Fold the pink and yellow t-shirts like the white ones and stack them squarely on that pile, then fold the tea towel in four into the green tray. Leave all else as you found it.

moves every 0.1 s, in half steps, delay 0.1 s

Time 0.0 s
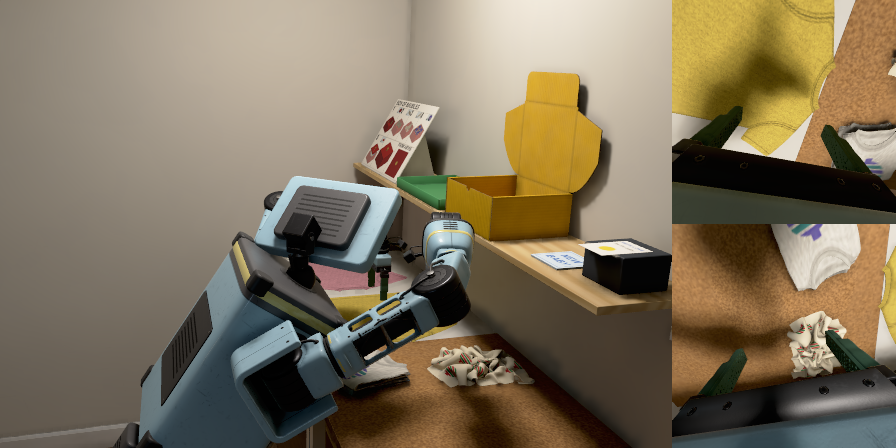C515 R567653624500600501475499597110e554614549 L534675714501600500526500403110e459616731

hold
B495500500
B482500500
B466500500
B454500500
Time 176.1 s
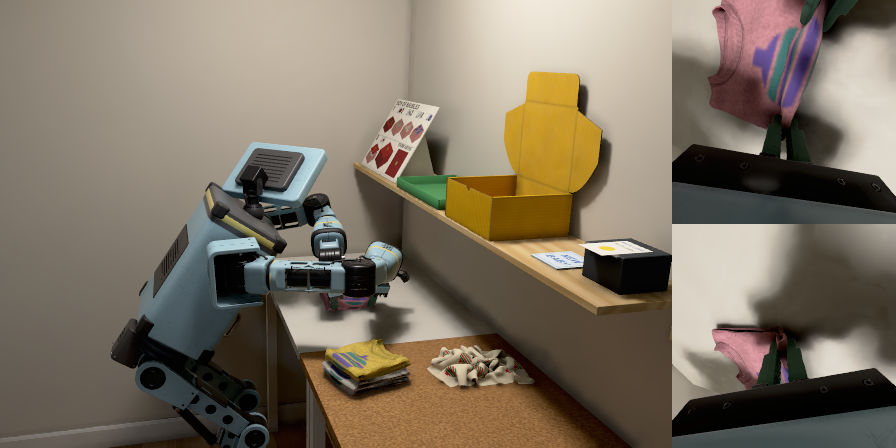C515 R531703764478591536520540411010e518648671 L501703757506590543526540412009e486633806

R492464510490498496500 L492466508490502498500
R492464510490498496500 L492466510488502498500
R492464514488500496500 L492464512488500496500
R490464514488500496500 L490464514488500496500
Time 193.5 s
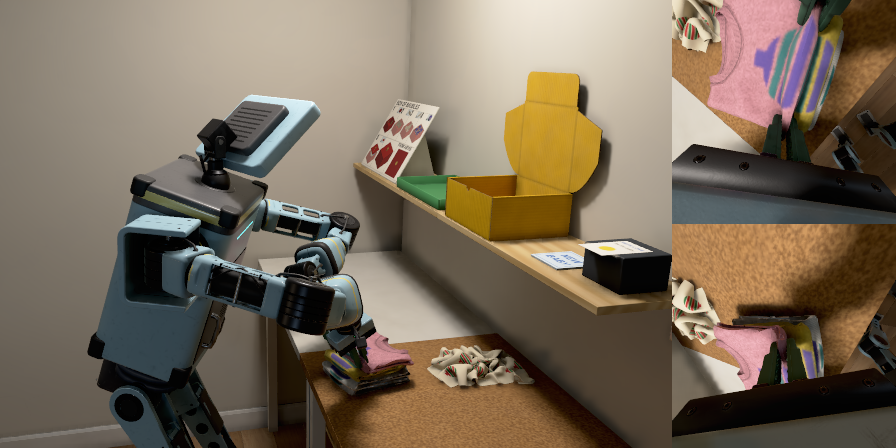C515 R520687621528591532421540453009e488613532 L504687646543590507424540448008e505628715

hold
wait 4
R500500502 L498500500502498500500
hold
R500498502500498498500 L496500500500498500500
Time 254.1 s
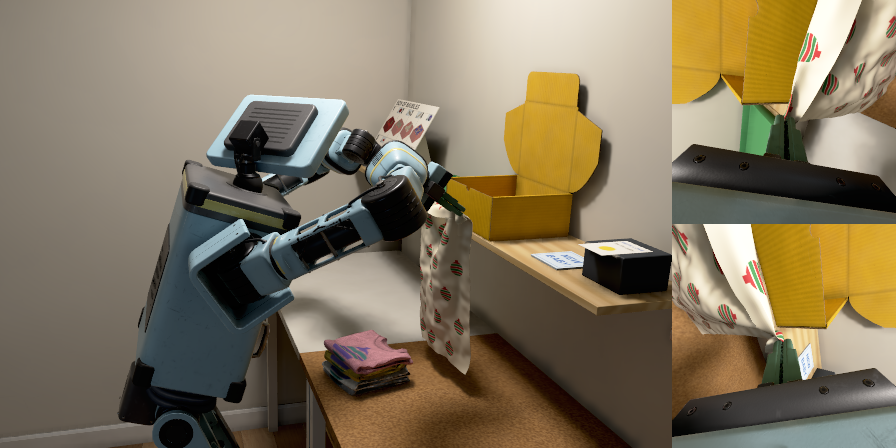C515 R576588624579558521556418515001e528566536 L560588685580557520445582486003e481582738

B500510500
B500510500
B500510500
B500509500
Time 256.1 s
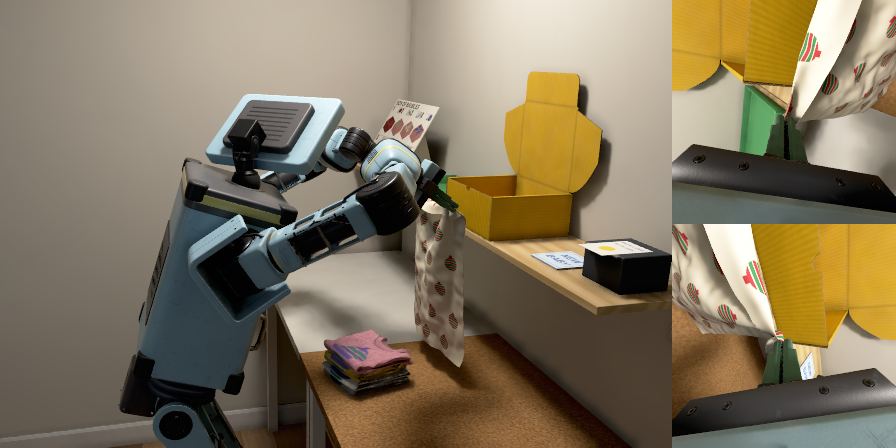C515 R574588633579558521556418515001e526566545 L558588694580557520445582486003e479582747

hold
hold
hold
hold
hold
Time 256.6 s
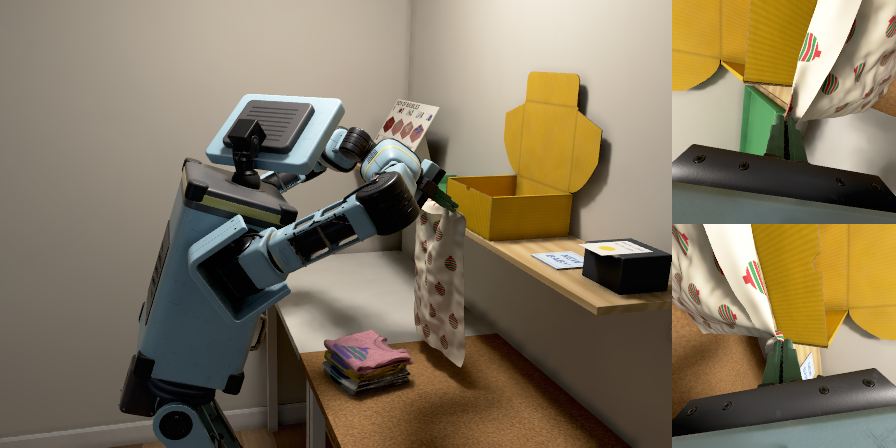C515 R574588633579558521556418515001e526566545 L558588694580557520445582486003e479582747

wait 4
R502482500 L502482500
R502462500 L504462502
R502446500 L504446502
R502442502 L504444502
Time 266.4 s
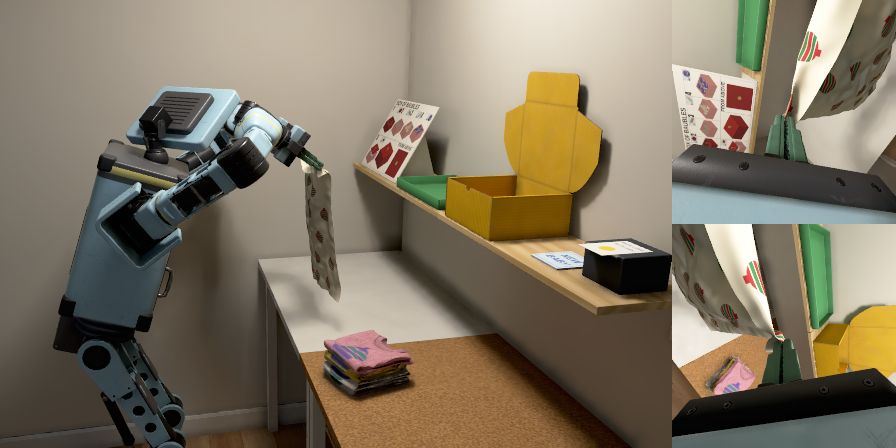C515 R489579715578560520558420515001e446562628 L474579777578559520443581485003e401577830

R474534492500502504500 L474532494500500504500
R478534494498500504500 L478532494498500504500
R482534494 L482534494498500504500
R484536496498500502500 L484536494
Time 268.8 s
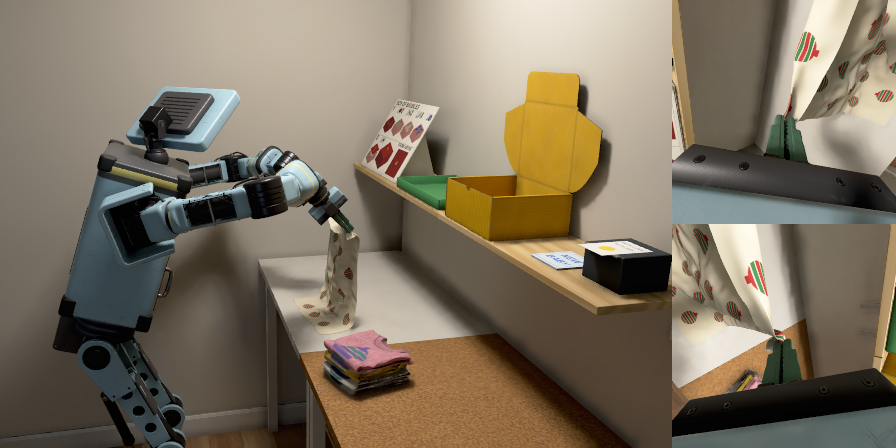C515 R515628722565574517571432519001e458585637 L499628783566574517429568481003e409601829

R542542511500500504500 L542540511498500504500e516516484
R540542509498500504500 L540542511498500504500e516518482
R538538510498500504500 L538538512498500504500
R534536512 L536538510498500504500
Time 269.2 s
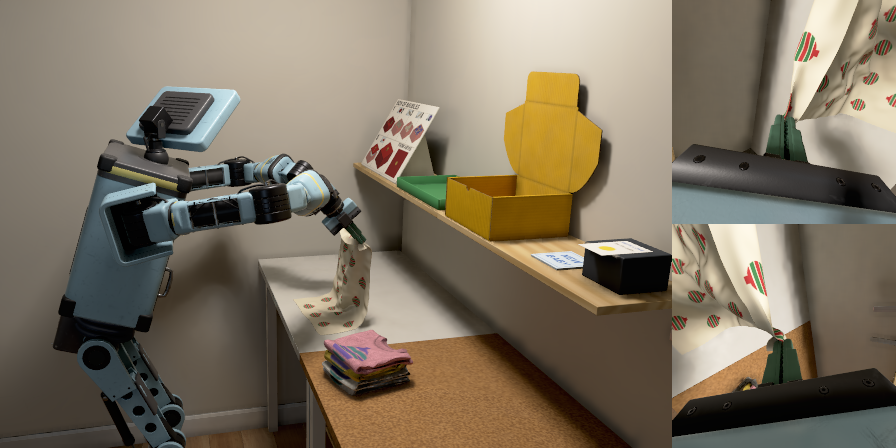C515 R524637724563576516574435519001e460590643 L508637786563576516427565481003e413604825

R534538510500500504500 L534538510498500504500
R532534510500500504500 L532532508500500502500
R530530508 L530530508500500502500
R526528508498500502500 L526530508500500504500
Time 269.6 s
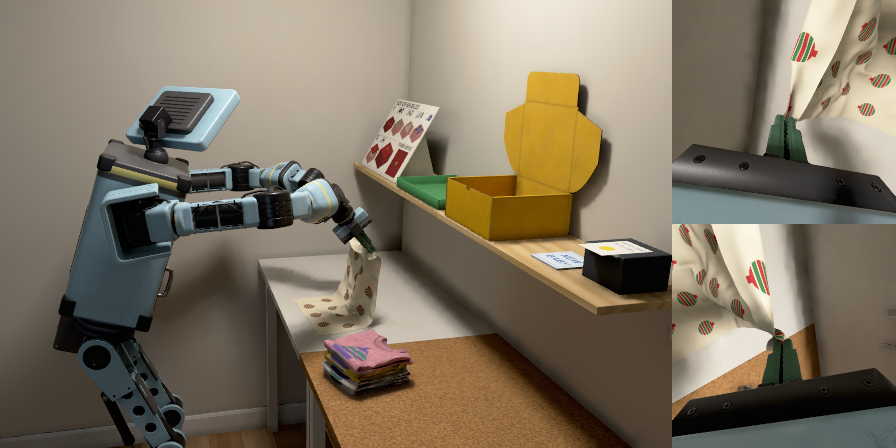C515 R531645726561578516576437519001e461595649 L515645788561578516425563481003e416607820

R522524506498500502500 L522524508
R512514504 L512514504
L504504502
R500498500
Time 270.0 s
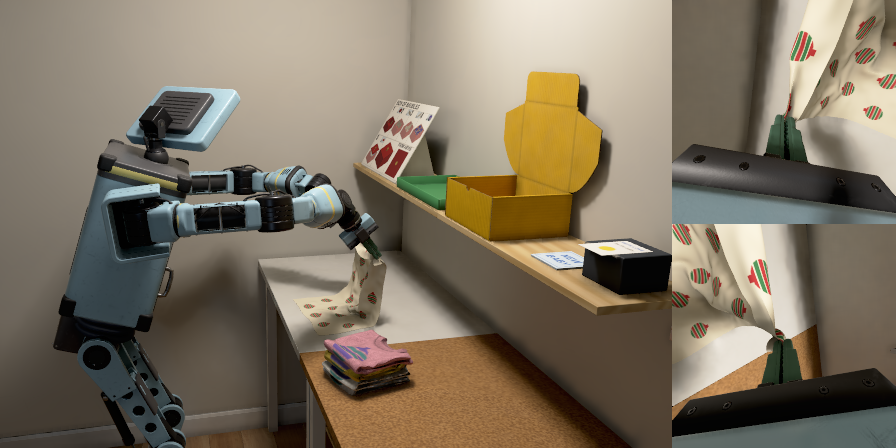C515 R535650727560579515576438520001e462599653 L519650789559579516424562480003e418610816

R500500500
hold
hold
hold
hold
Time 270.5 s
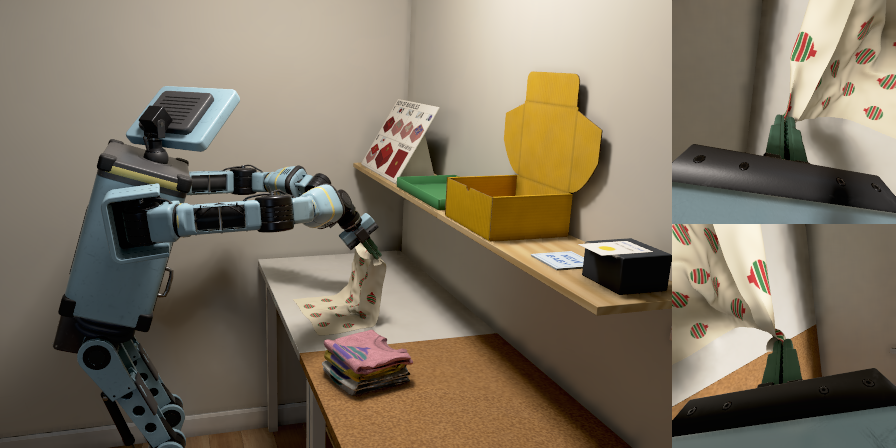C515 R535650727560579515576438520001e462599653 L519649789560579516424562481003e418610816

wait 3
B503500500
B514500500
L502502500 B529500499
R508506502500500502500 B542501499
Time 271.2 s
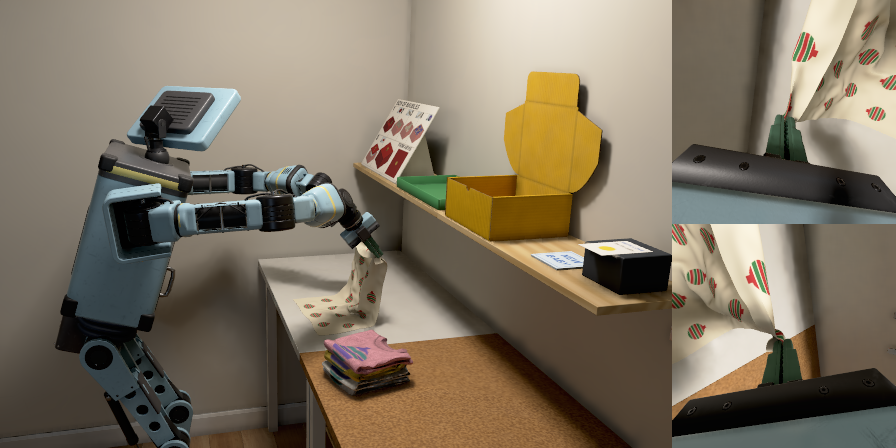C515 R538648728560578515576438520001e464599654 L522648789560578516424562481003e421610817

L512510502498500502500 B549501499
B547501499
L498498500 B536501499
B520501500
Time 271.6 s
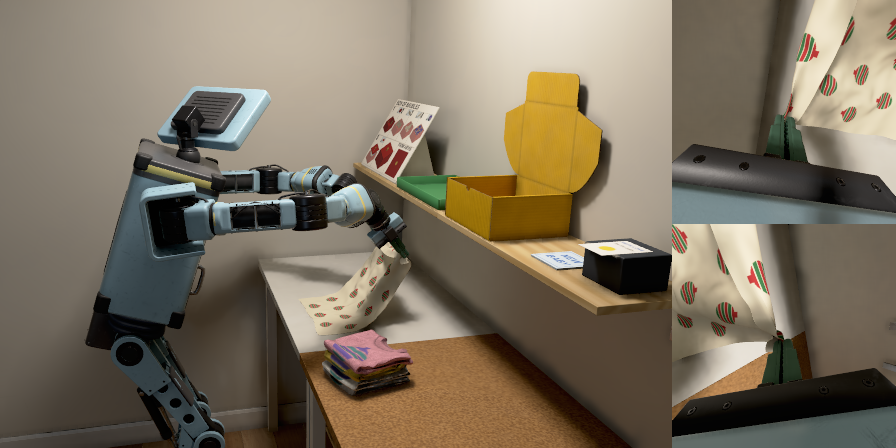C515 R559650733559579515577439519001e482599658 L544650795559579515423561480003e440610821

hold
hold
hold
hold
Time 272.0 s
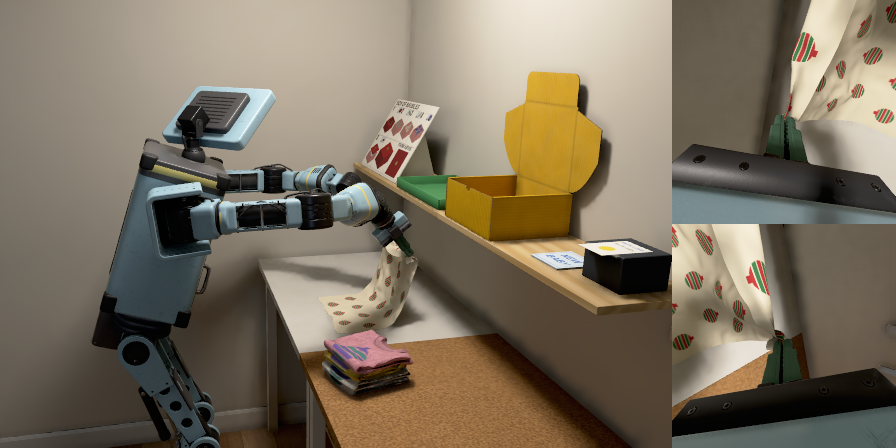C515 R560649734560579515576438519001e487599660 L545649795560579515424562480003e445610823

hold
hold
hold
hold
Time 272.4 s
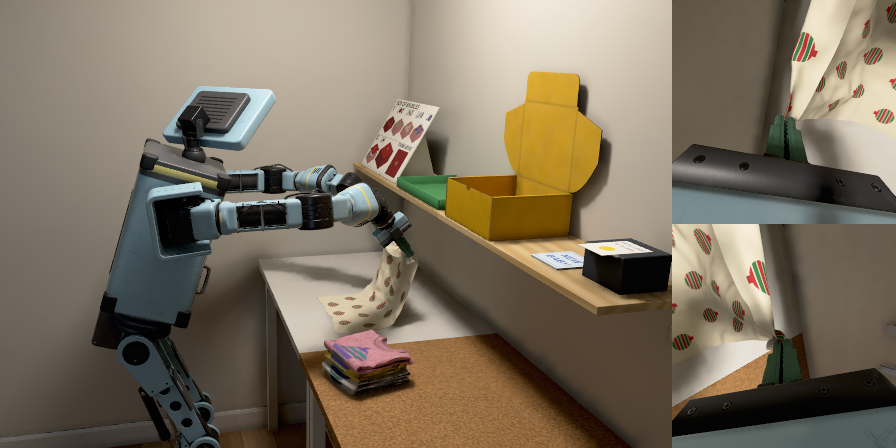C515 R561650734560579515576438519001e487599660 L545650795560579515424561480003e444610823

hold
hold
hold
hold
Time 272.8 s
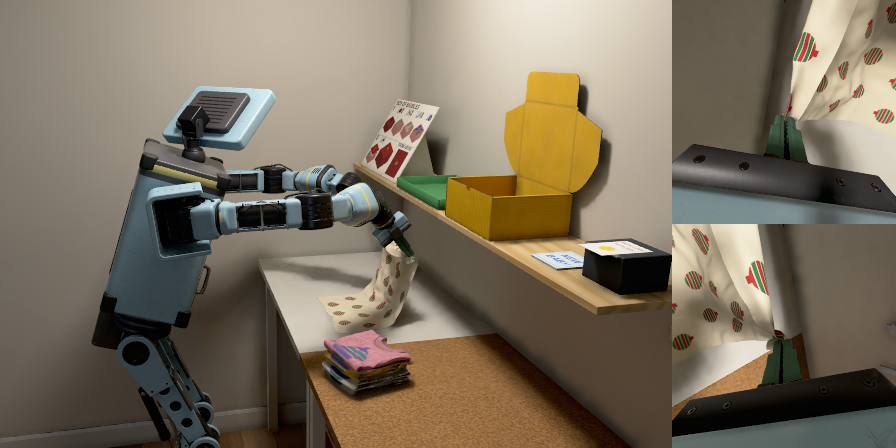C515 R561650734560579515576438519001e487599660 L545650795560579515424561480003e444610823

hold
hold
hold
hold
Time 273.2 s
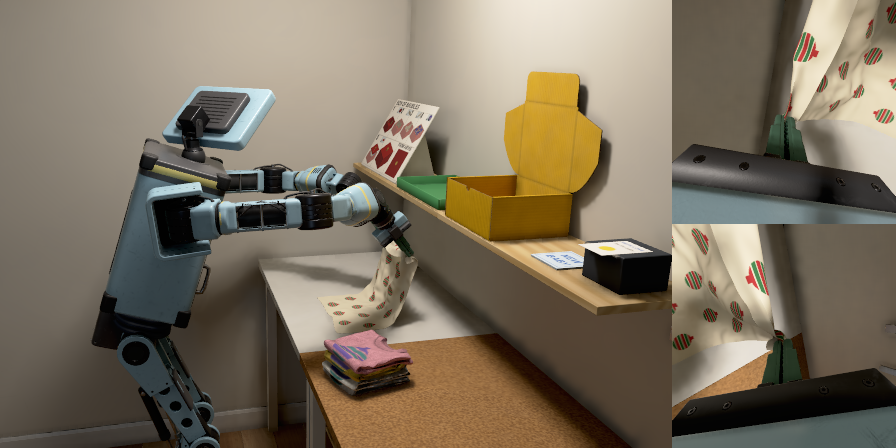C515 R561650734560579515576438519001e487599660 L545649795560579515424561480003e444610823

R498510500 L498510500
R498522498 L496522498
R496530496500500502500 L494530498500500502500
R494530496 L492528498
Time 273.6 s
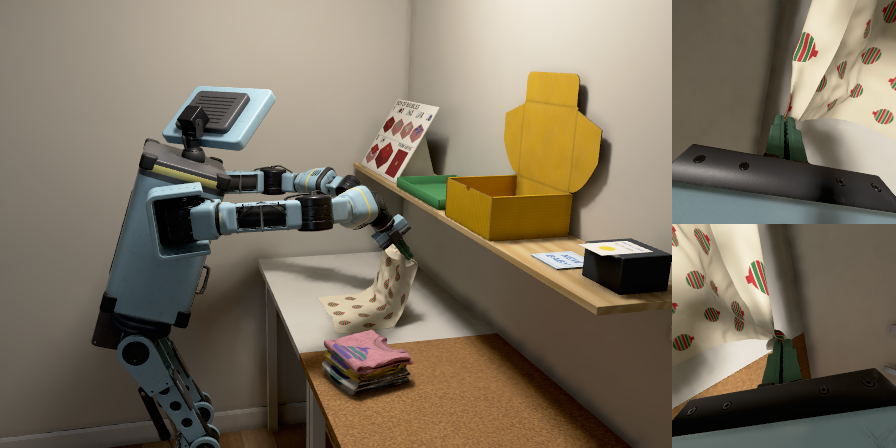C515 R560653733560579515577439519001e487600660 L545653795559579515423561481003e444611823

R490530496 L490530498
R486532496500498502500 L486532498500500502500
R484532496 L484530496
R482530494498500502500 L480530494498500502500
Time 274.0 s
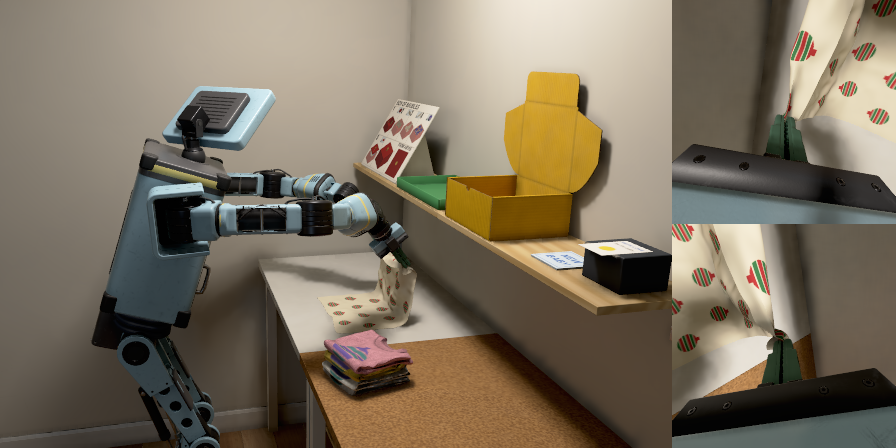C515 R558659733558580516577440520001e487603658 L542659795558580515423560481003e443614824

R474526492498500504500 L472530492498500504500
R466526490 L466526490
R462526488500500504500 L462526488500500504500
R458528487 L460528489
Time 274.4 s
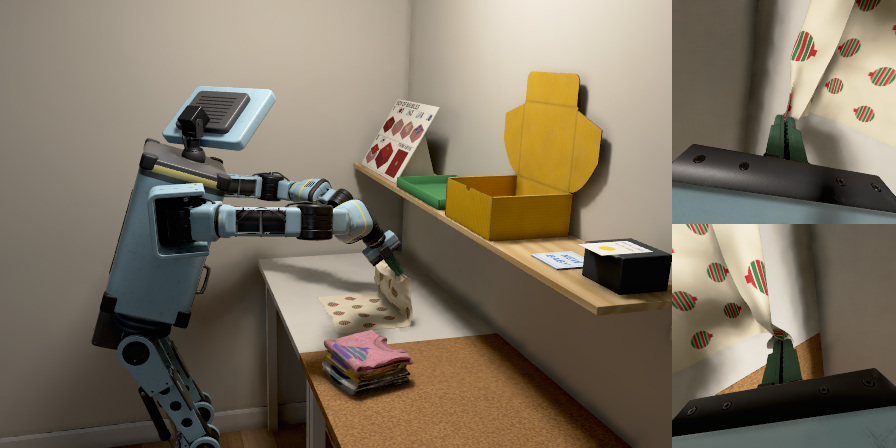C515 R552665731557581515578441520001e487605655 L536665793557581515422559480003e441617827

R460528489498500504500 L460526489498500504500
R462530488 L460530491e486506516
R462530490498500504500 L462530490498500504500
R460530489 L462530488
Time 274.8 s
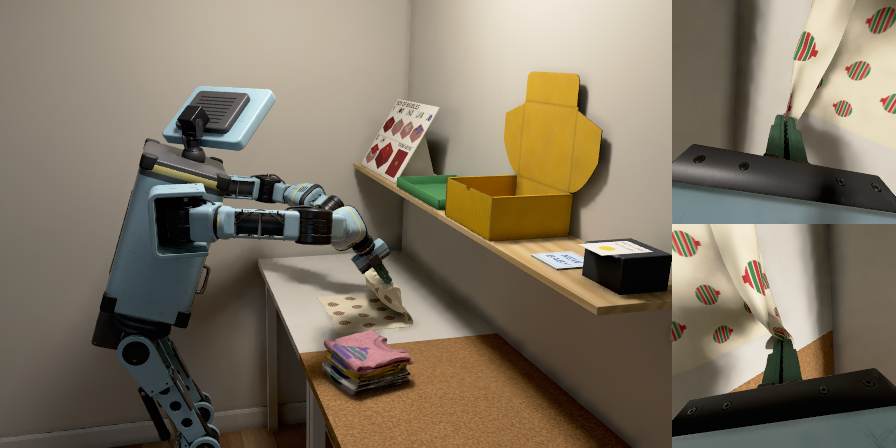C515 R543672729555582514580443521001e487607651 L527672791555582514420557480003e438620831

R462530488500500504500 L462532488500500504500
R462532490 L462532490500500504500
R464532490498500504500e498506492 L464530488498500504500
R464532490 L464532490
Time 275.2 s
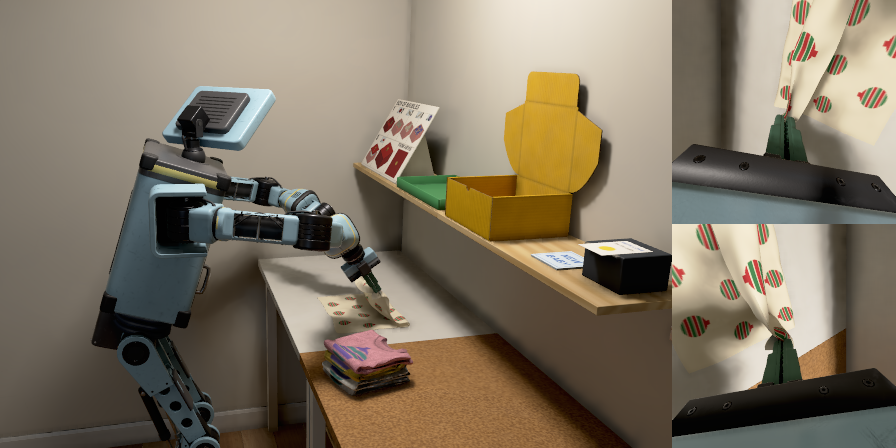C515 R535679727553584514581445521001e487610647 L519678788553584514419555479003e435623834

R466532490500500504500 L464534490500500504500
R466536488 L466536490500500504500
R468532490498500502500 L468530490
R470532492498500502500 L470532492498500502500
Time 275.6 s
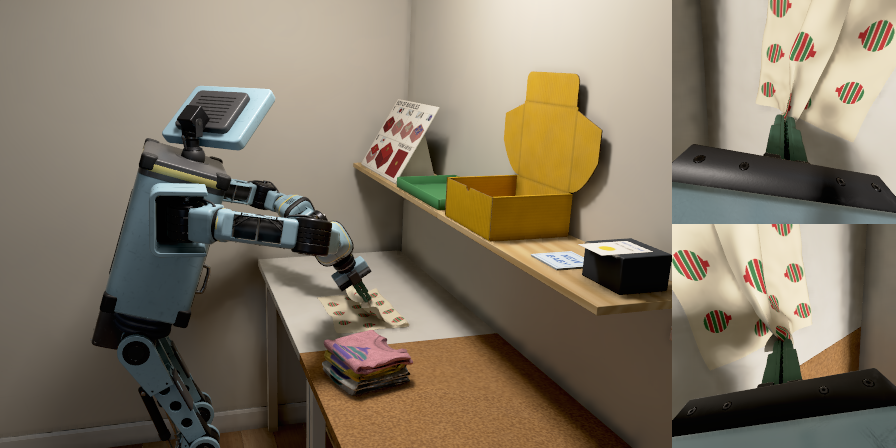C515 R527686724551585513582447521001e486612646 L511686787551585513418553479003e432626835

R472530494500500504500 L472532492498500504500
R474530492 L474532492
R476530492 L476528492
R478528492 L478528494500500502500
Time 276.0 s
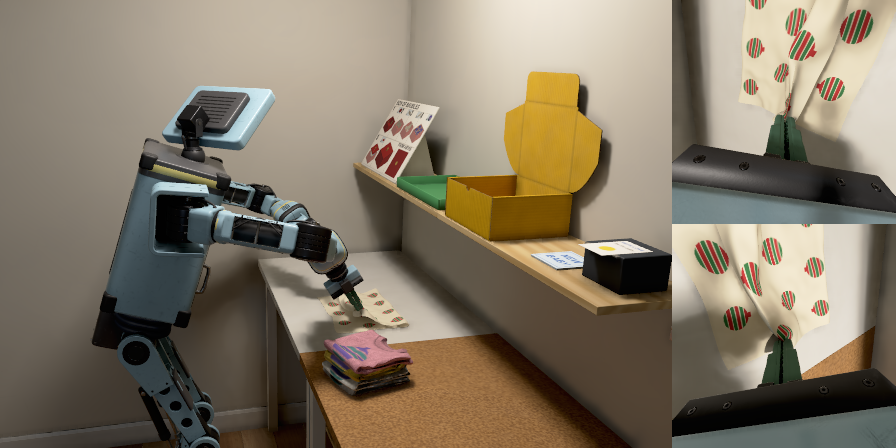C515 R521693723549586513583449521001e486616645 L505692785549586513417551479003e430630836

R480526494498500502500 L482526494
R482526496 L482526494
R486522496 L484524496
R488520496 L488518496498500502500
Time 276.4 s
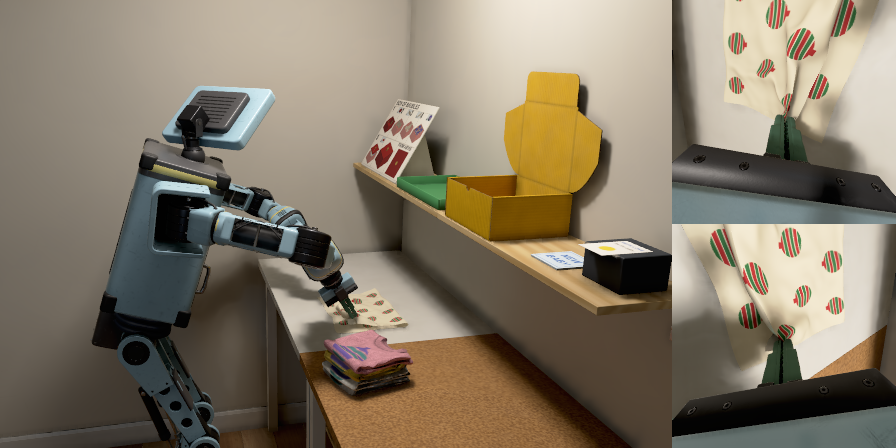C515 R517698722549586512584450522001e485620644 L501698784549586513416550479003e428633836

R492512498500500502500 L492510498
L498504500
hold
hold
R494492498500500504500e504486500 L494492498500500504500e506488502
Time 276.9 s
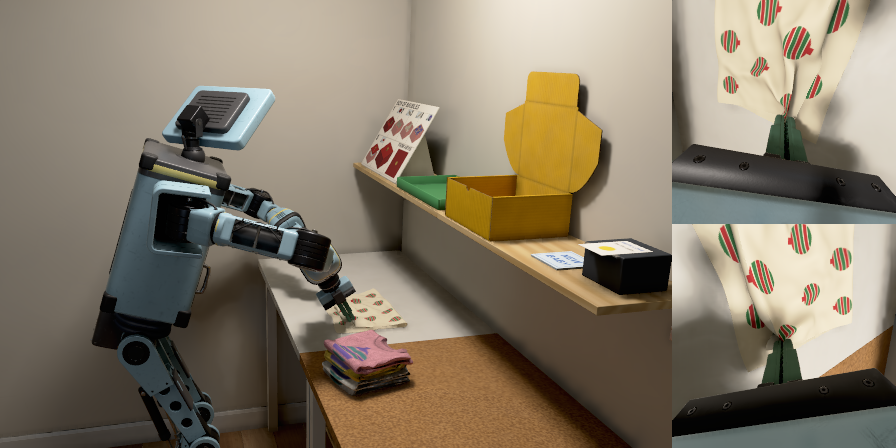C515 R516700722548587512584450522001e485621644 L500700784548587512416550478003e427635836

R486484496498500508500 L488484494498500508500
R484482496496500510500 L486484494498500510500
R484488498496500512500 L486488494496500512500
R484494498496500512500 L486494494496500512500
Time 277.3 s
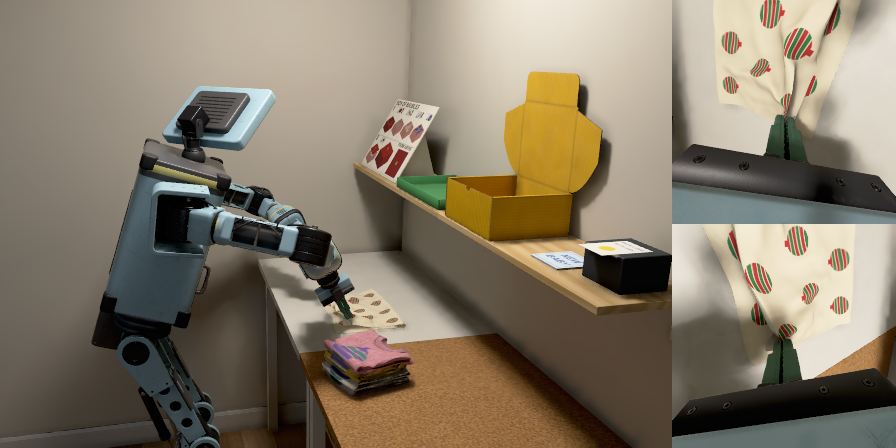C515 R513698721544589511586455522001e485618644 L498698783544589511414545478003e428632837

R482498498496500510500 L486498494498500510500
R482502498498500510500 L484502492498500508500
R482504498498500508500 L484504492498500508500
R488506498498500506500 L490506496498500506500
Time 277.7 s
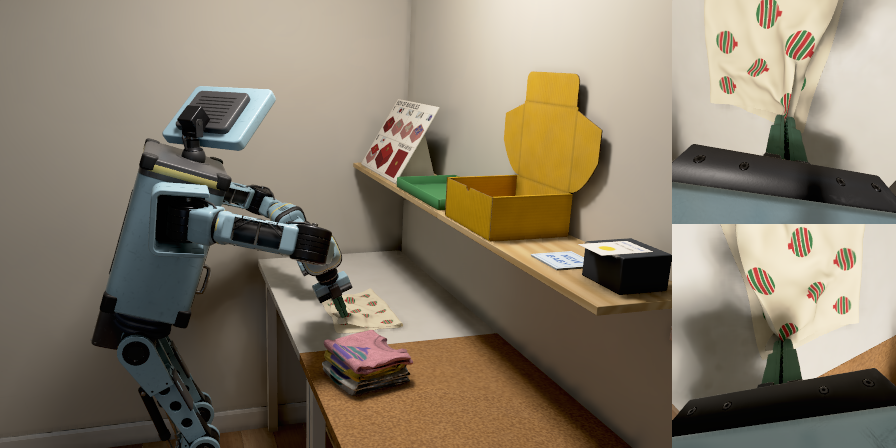C515 R510697721537593510590462523001e486617644 L494697781537592509410538477003e429631837

R494508500 L496508498498500504500
R500512500 L500512500
R502516500500500498500 L502516500502500498500
R504516500502500496500 L504516502502500496500
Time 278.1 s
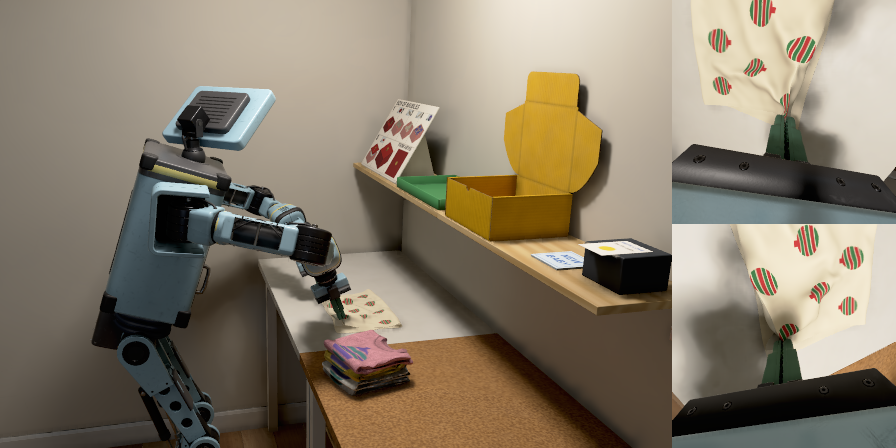C515 R508699721534594509591465523001e485618644 L493699781534594508409535477003e429632836

R506516500502500496500 L504516502500500496500
R508514500502500496500 L506514502500500494500
R508512502502500494500 L508514504502500494500
R510512502502500494500 L510512504502500494500
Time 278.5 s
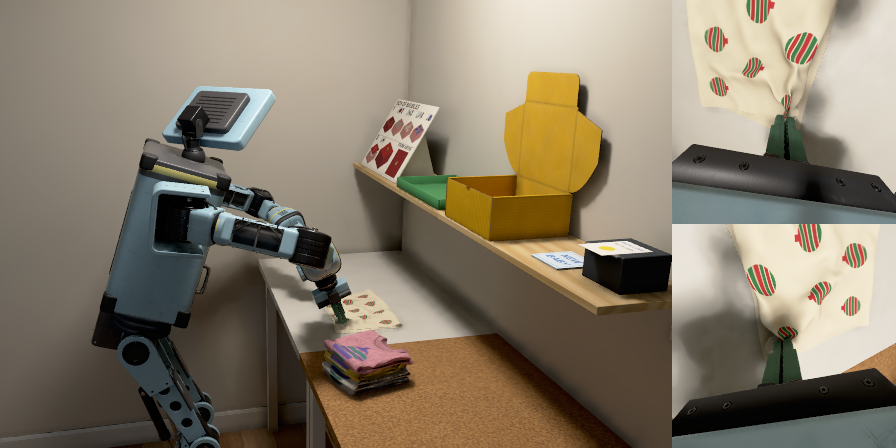C515 R509702721537592510589462523001e485620645 L494702781537592509410538477003e428634836

R510512502500500494500 L510510504502500494500
R514510502500500494500 L510510504502500494500
R514508502502500496500 L512510506502500494500
R508506500502500498500 L508506504
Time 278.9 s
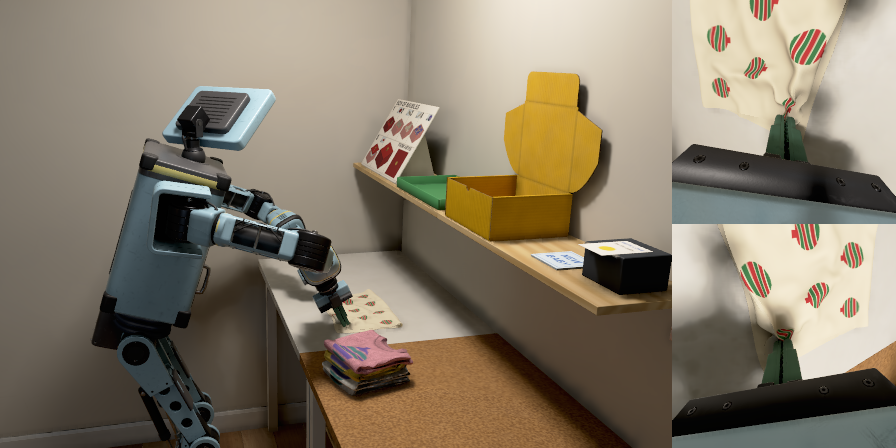C515 R512705721541590510588457523001e485622645 L496705782541590511412543478003e428636835

R502502500
hold
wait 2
L500500504
R500500498 L498500508
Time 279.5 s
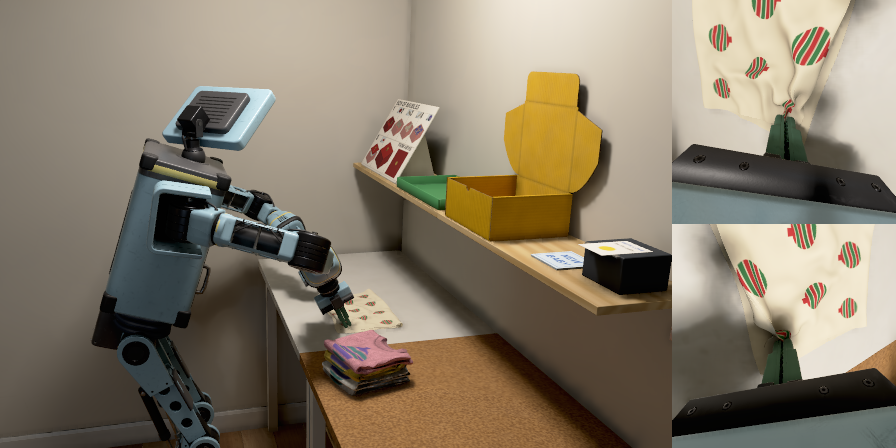C515 R513705721542590511587456522001e485623645 L497706783542590511413544478003e428636835

L496500508
R498500498500500500519 L496498508500500502517
R496500498498500504500 L496498504498500506500
R496500498496500510500 L496498500496500510500
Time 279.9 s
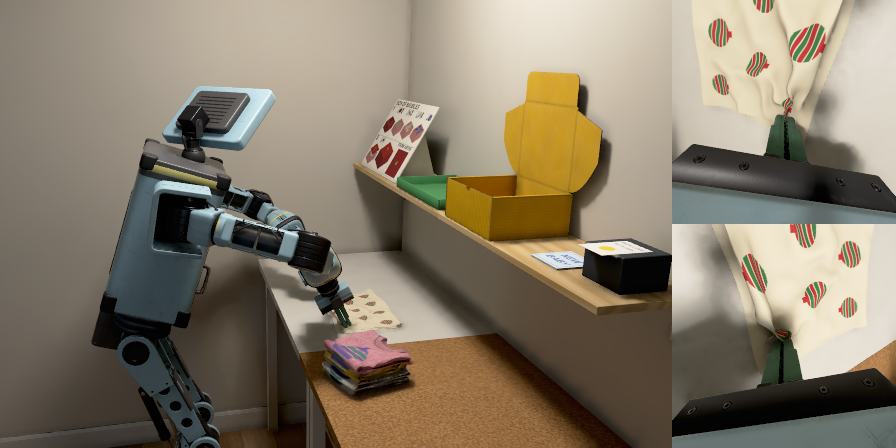C515 R512705721542590511587456522009e485623645 L496706784542590511413543478007e427636836

R492502498496500514500 L492500500496500514500
R492500496496500516500 L492500500496500514500
R494500498496500514500 L492500498496500514500
R494498498496500512500 L494498498496500514500
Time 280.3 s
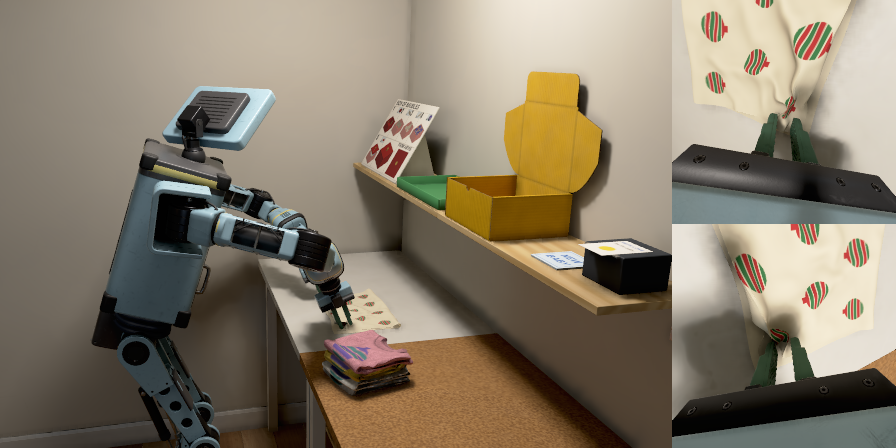C515 R511705720534594509591465523020e485622645 L495705784534594508409535477020e428635836

R494500498496500514500 L494500498496500514500
R496500498496500516503 L494502498496500514503e510490494
R494502498496500514500 L494502500496500514500
R492502498496500514503 L492500500496500514500
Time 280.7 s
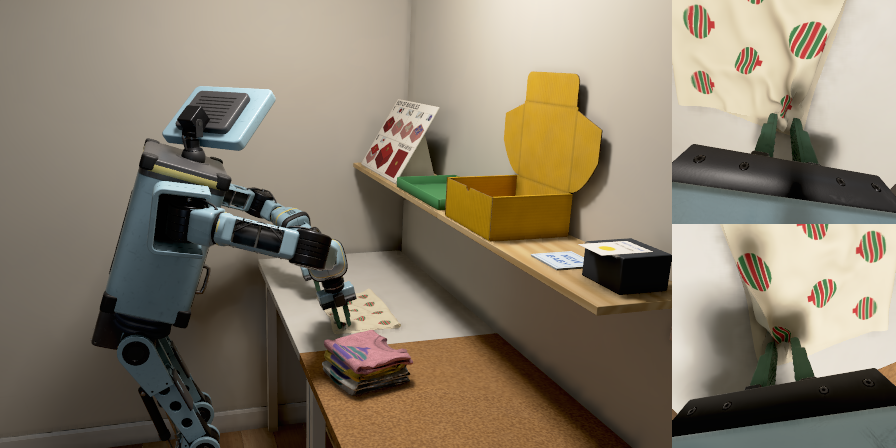C515 R510705720524597506594476524021e485621646 L494705784523597506406524476023e429633835

R490502496494500516500 L490502500496500516500
R490500496494500516500 L490500498496500516500
R490498496496500514500e502494508 L488500498496500514500
R486500496496500514500 L484498498496500514503
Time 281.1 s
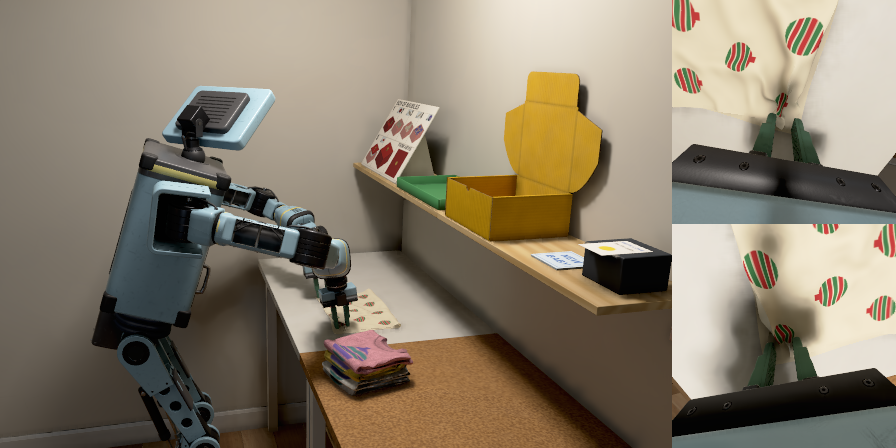C515 R508705719512599503596487525024e485621648 L492705784512599503404513475023e431633834

R484498494496500514500 L482496498496500516500
R480496494496500514505 L482496496496500514505
R486486494498500510500 L486488496498500508500
R492476496498500504507 L490478500500500504503
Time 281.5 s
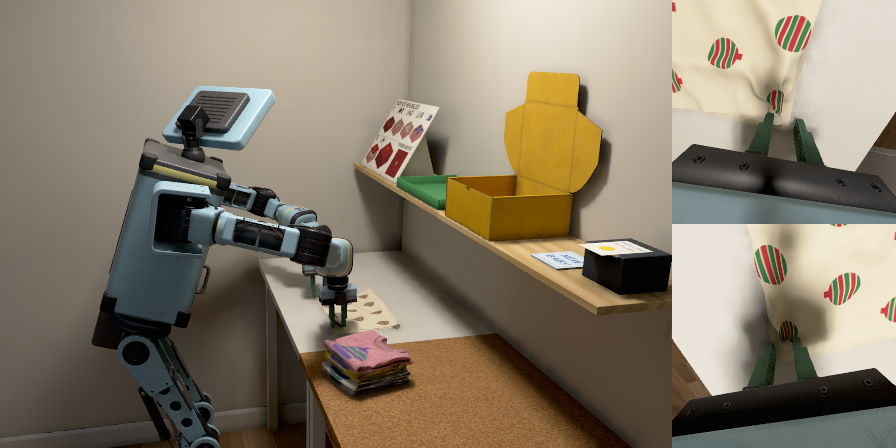C515 R504705718502600501597498525024e486620649 L488705783501600500403501475029e431632833

R494470498 L494470500
R498468500 L498466500
R502464500500500498500 L502464500500500498500
R504462502502500496504 L504462500500500496503
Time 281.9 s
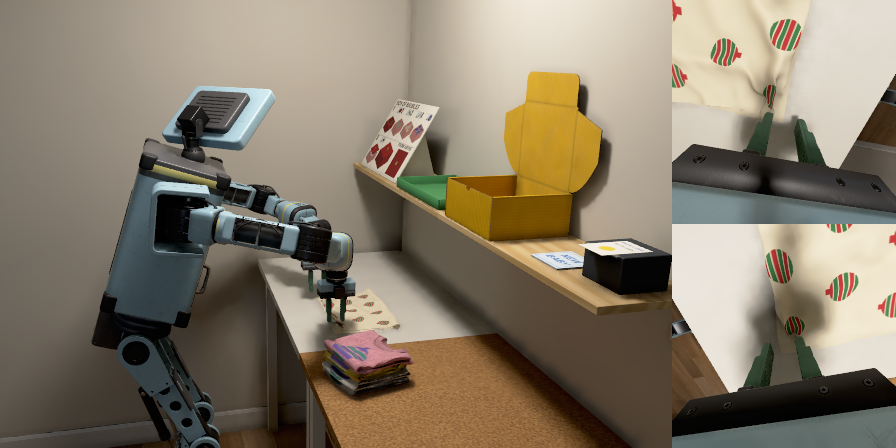C515 R503699718500600500597500525031e486617647 L487699783500600500403500475032e431630835

R510460502502500496500 L508460502502500496500
R514456504502500496500 L514456502502500496500
R518454506500500496500 L520454502500500496500e508472502
R522450508500500496503 L522450504500500496504
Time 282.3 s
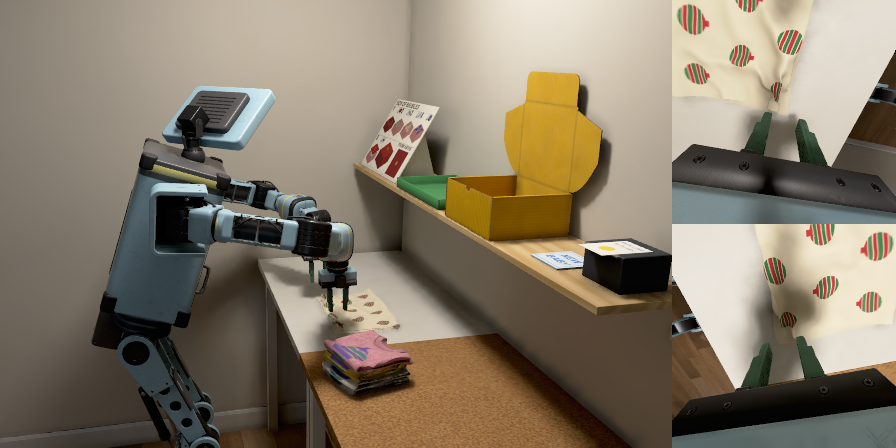C515 R505690718503600501597497525035e486613646 L488690783503600501403503475035e432626836

R526448508502500496500 L526448504502500496500
R530446510502500496500 L530446504502500496500
R534444510500500496500 L534442504502500496500
R532444512500500496500 L532444504502500496500
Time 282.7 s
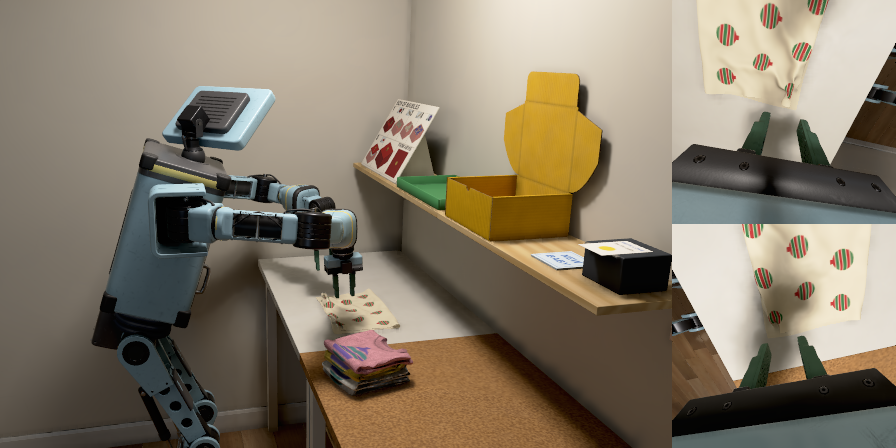C515 R510678720506600502597493525038e487607646 L494678784506600502403506475039e434620835

R520464508 L520466504
L508488502500500498500
hold
R500500500
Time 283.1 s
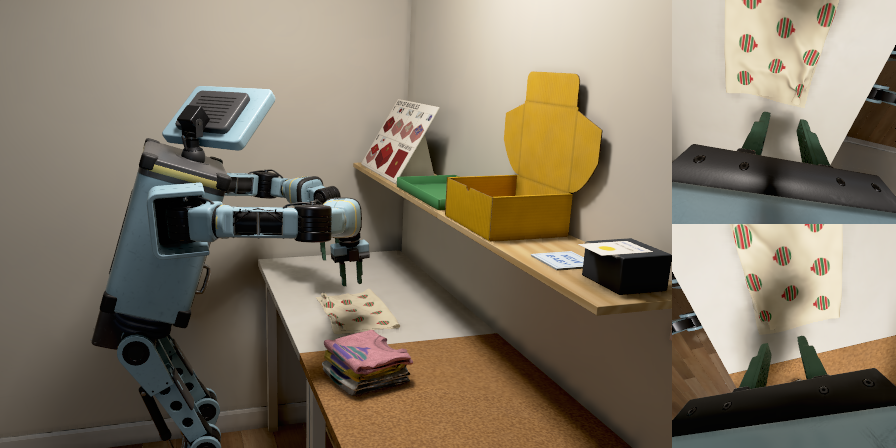C515 R515671721508600502596492525038e487604648 L499671784508600502403508475039e436616834

Re500492500 B501500501
B509501506
B524502515
B539502525
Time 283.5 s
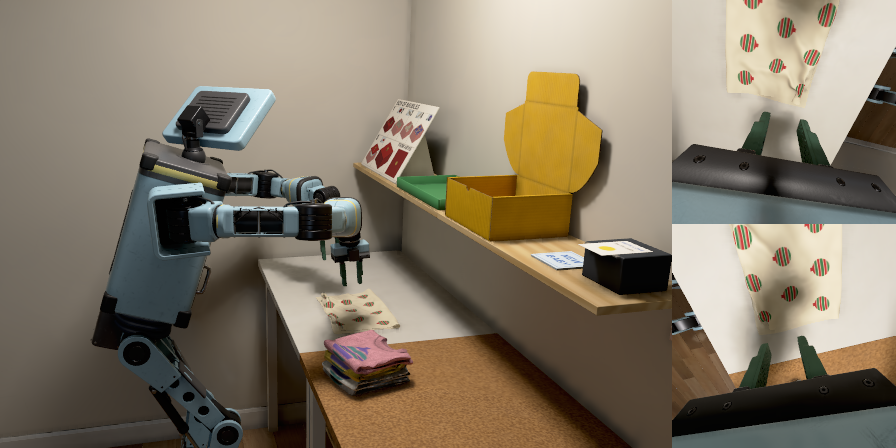C515 R515670722508600502596492526038e489603649 L499670785509600502404509475039e436617835

R510506504500500500500 B548503530
R508506502 B547503529
B537503523
B521502513
